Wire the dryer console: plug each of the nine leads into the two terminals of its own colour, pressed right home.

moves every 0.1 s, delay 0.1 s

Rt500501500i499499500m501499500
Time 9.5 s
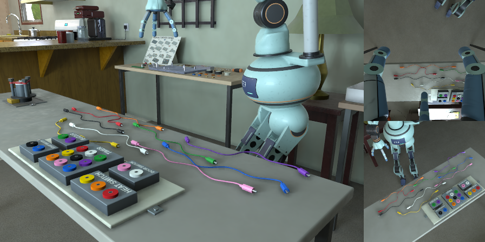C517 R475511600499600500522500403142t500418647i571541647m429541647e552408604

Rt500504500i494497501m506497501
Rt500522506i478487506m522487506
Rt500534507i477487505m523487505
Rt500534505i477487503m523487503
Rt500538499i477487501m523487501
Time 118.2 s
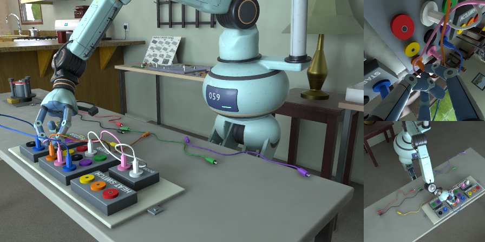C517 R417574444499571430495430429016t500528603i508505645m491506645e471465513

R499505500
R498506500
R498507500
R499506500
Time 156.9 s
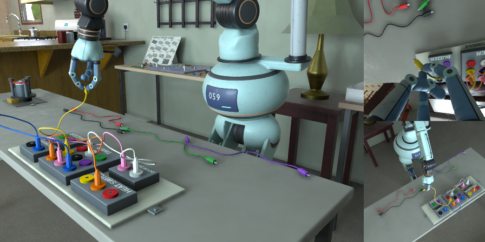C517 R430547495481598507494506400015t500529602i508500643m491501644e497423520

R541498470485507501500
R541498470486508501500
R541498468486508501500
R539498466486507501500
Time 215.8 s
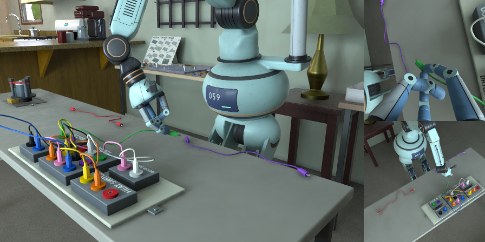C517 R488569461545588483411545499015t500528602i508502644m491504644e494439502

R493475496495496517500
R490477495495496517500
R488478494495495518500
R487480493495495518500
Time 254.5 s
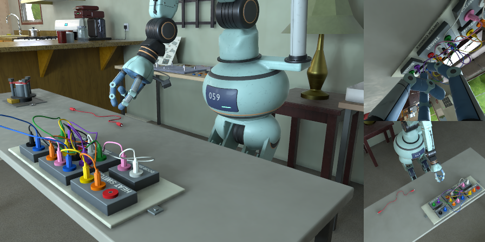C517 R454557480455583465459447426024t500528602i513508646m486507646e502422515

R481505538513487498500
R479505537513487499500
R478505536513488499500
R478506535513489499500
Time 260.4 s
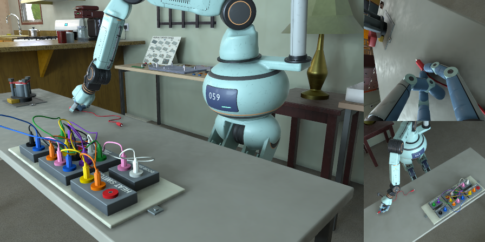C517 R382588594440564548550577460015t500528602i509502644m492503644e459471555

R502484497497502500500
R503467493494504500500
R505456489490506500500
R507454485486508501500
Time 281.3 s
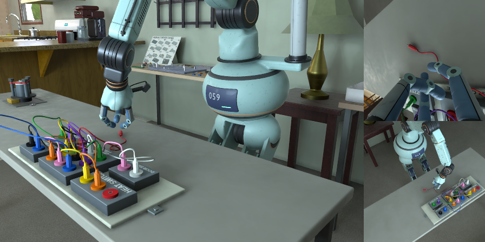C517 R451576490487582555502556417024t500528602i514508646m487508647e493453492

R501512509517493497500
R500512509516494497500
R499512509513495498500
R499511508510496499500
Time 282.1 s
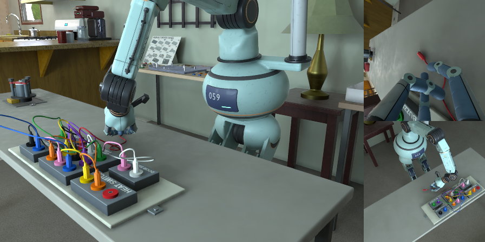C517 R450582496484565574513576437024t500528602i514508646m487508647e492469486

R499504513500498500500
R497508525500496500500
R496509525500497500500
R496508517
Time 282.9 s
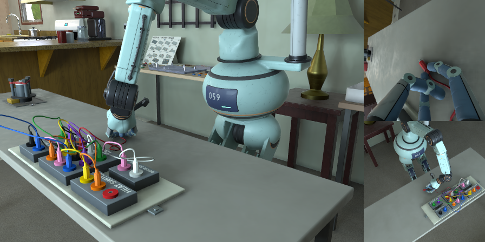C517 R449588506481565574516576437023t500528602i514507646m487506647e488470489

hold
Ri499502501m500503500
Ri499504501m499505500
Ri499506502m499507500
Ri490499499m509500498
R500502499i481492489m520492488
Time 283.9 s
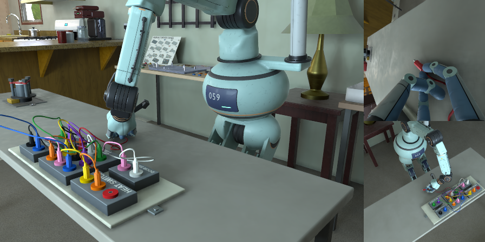C517 R449589506481565574516576437014t500528602i509499644m492501642e488471489

hold
hold
hold
hold
R500483498497501500500
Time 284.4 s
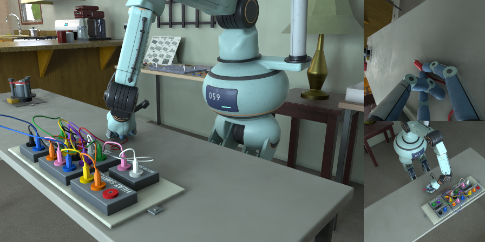C517 R449589506481565574516576437014t500528602i509499644m492501642e488471489

R501467495492503499500
R502457492488504498500
R503456490485506497500
R506457486483507498500
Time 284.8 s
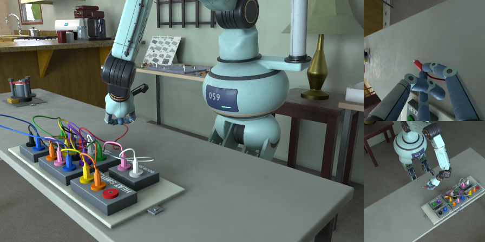C517 R450573502486577563514564425014t500528602i509499643m492501642e491451495

R509460482483507498500
R514465477483506498500
R517471473483506499500
R520476469483507499500
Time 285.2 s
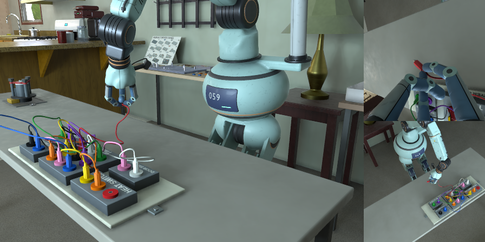C517 R457556490493592539505539408014t500528602i509499643m492501642e499433504

R522482467483508499500
R523487466483507500500
R525489464483507500500
R526490464483508500500
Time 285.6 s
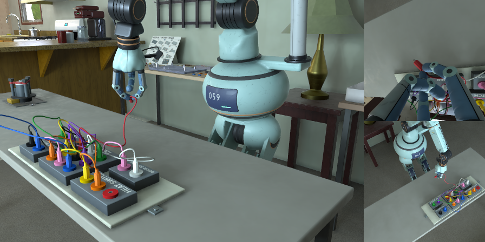C517 R467550474495599516495515401014t500528602i509499643m492501642e507424507

R525491464483508500500
R523492463483508500500
R522493461483508500500
R518494459483509501500
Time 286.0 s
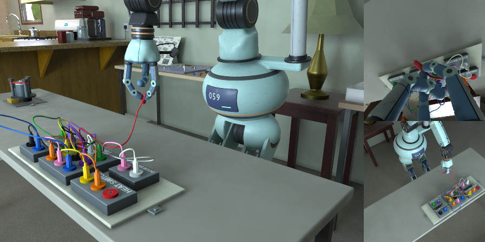C517 R476547459495600494485493401014t500528602i509499643m492502642e513419509

R514495458483509501500
R510496456483509501500
R505497455484509502500
R500499455485509503500
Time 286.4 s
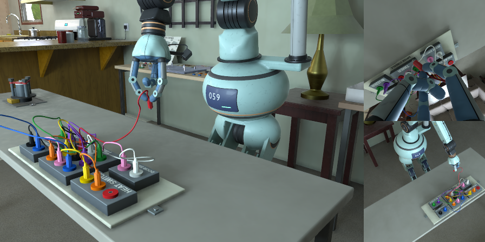C517 R480544440490595471472470409014t500528602i509499643m492502642e516419506

R496501454485510503500
R492502453484511503500
R490505454485511503500
R489509454486511504500
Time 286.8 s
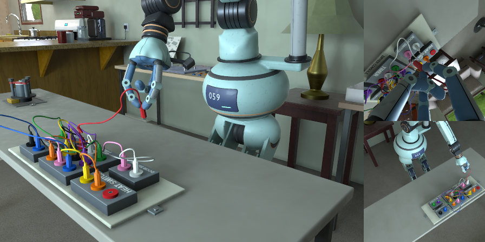C517 R476545420480586454460450423014t500528602i509499643m492501642e516425499

R488515455487512505500
R488522459489513505500
R486529463490513505500
R486535469492511505500
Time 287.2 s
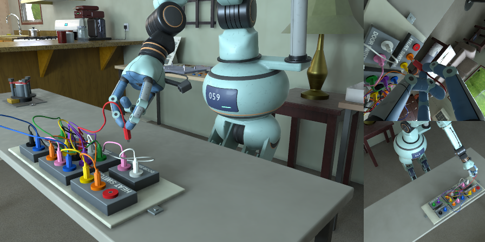C517 R469555401463575445451434443014t500528602i509499643m492501642e514438487

R487537475495509503500
R489533482497505502500
R492527488
R496516495
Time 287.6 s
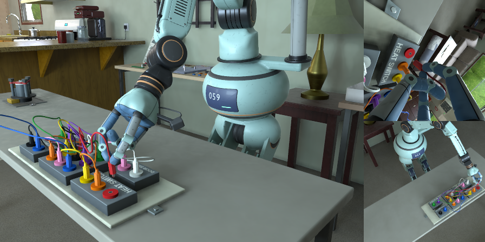C517 R465567394458572445449431449014t500528602i509499643m492501642e512453479

hold
hold
R500500500500501500500
hold
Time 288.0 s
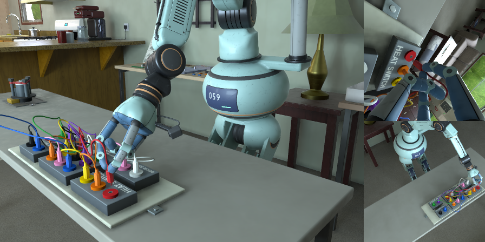C517 R464568394457572445449431449014t500528602i509499643m492501642e512455478

hold
hold
hold
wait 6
R500504500497502501500
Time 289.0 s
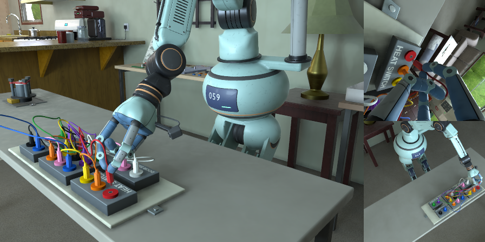C517 R464568394457572445449431449014t500528602i509499643m492502642e512455478

R501508500494503500500
R501509500496502500500
R500507500
R500506500499500500500
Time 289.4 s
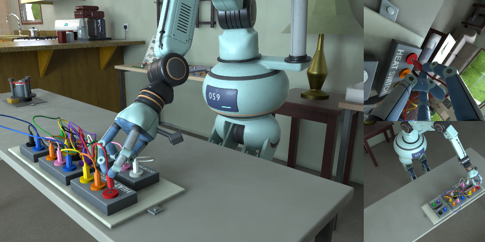C517 R465572394455568443448428455014t500528602i509499643m492502642e512458477

R500505500
R501506501
R501506501
hold
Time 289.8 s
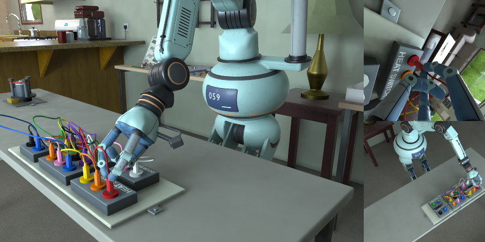C517 R465573394455568442448427455015t500528602i510500644m493503642e511459476

hold
hold
R500505502
R500506503
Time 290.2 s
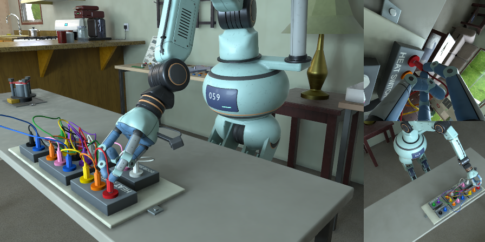C517 R465573394455568442448427456015t500528602i510500644m493504642e511459476

R500507503
R500507502
R500508502
R501508502
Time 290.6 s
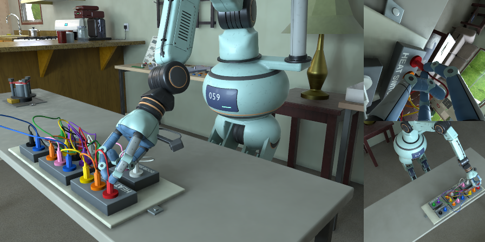C517 R465575395455567441448427456015t500528602i511502644m494505642e511460476

hold
Ri482495490
Rm518491486
hold
R500506501
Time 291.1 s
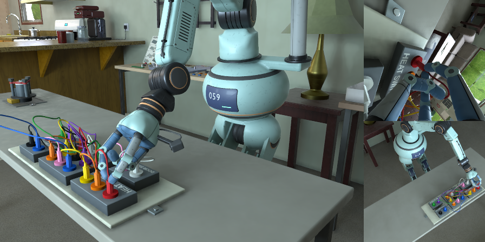C517 R465575395455567441448427456016t500528602i510503644m494506643e511460476

R499501500t500500499
R499496499
R499496499
hold
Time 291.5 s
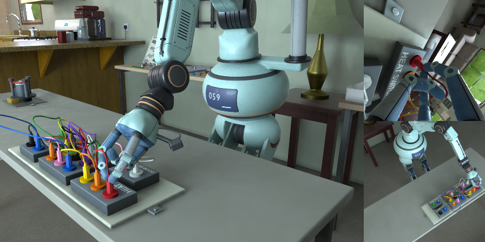C517 R464574394455568442448428455014t500528601i510499643m493502642e511459476

hold
Rt500500501i502503500m500502499
Ri510506500m490506500
Ri509506499m491506499
Ri510506499m490506500
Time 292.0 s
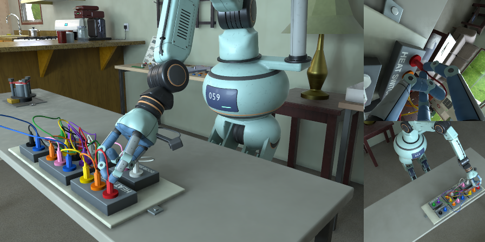C517 R464573394455568442448427455020t500528602i514502643m489504641e511459477

Ri502504502m496503503
Rt500500499i497503504m501501504
Ri494501503m504499503
Ri495501502m503500503
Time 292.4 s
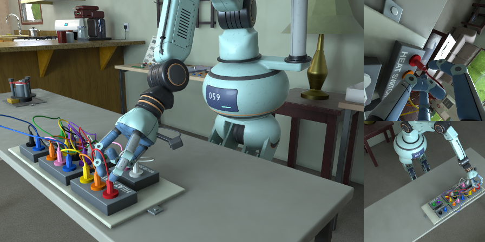C517 R464573394455568442448427455028t500528602i518507645m484508644e511459477

hold
Ri498500501
Rt500500501
Ri499500500
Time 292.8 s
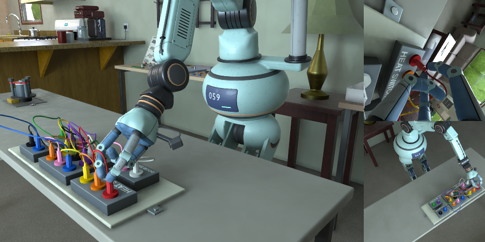C517 R464573395455568442448427455024t500528601i514508647m486508647e511459477

hold
R501498502
R507489509501500500500
R513479518502500500500
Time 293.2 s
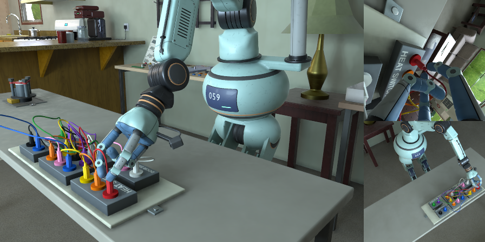C517 R466572396455568442448428455024t500528602i513508647m486508647e512456477

R515472526504498502500
R514471532506495505500
R510476531508493508500
R506481529511491509500
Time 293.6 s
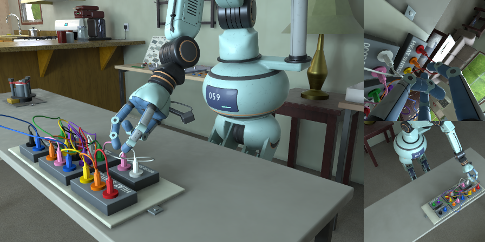C517 R472560409454570445456428446024t500528602i513508647m486508647e515441484

R503485527512489510500
R501487528512489510500
R499489529512490510500
R497490529512490509500
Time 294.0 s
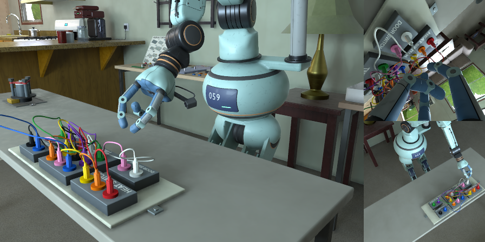C517 R472554421452572450477434428024t500528602i513508647m486508647e517432491

R496491529512489509500
R495492529513489509500
R494493529513490509500
R493493529513490508500
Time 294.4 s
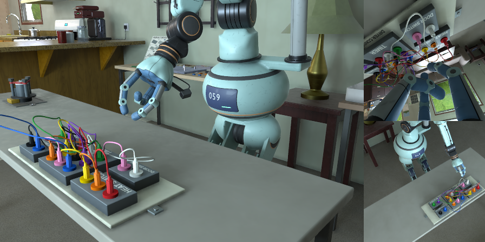C517 R470550434450574456498448415024t500528602i513508647m486508647e517426497

R493494529513489508500
R494495527512490507500
R495495523510492506500
R496496519507494504500
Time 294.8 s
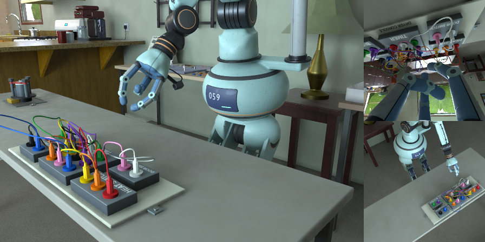C517 R467548447448576461518465408024t500528602i513508647m486508647e517421503

R498498510504497502500
R500500503
hold
hold
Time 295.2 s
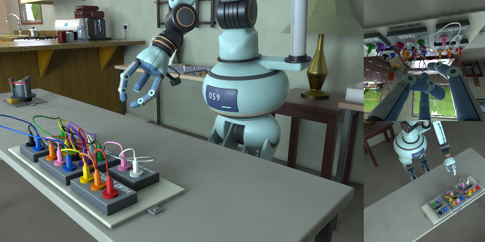C517 R467547449448576462519468407024t500528602i513508647m486508647e517420504

Rt500490521i511506499m489506499
Rt500478533i511506500m489506500
Rt500477529i512507500m488507500
Rt500477518i514508501m485508501
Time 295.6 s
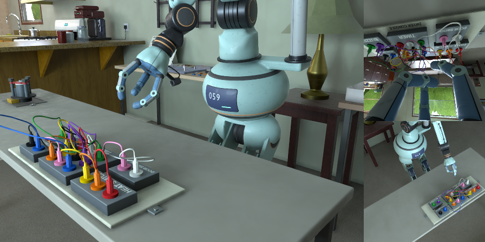C517 R467547449447576462519468407027t500511631i523513646m477513646e517420504

Rt500477512i515509500m485509500
Rt500476510i513508500m488507500
Rt500476508i508505500
Rt500477504
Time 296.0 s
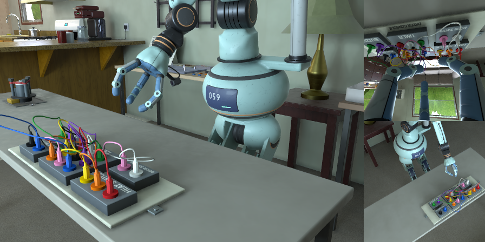C517 R467547449447576462519468407054t500482645i538522647m462522647e517420504

hold
hold
Rt500497500
hold
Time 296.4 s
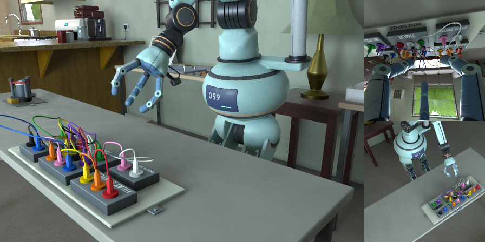C517 R467547449447576462519468407066t500467646i539523647m462522647e517420504

Rt500499500
hold
hold
hold
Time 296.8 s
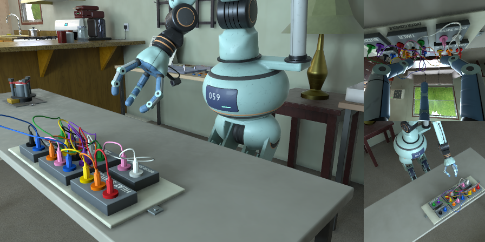C517 R467547449447576462519468407066t500466646i539523647m462522647e517420504

hold
hold
hold
hold
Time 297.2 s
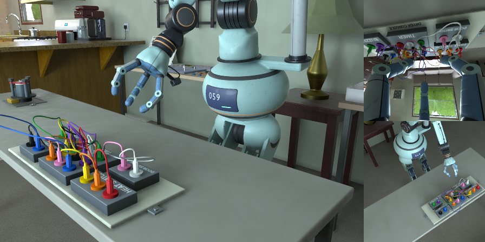C517 R467547449447576462519468407066t500466646i539523647m462522647e517420504

done
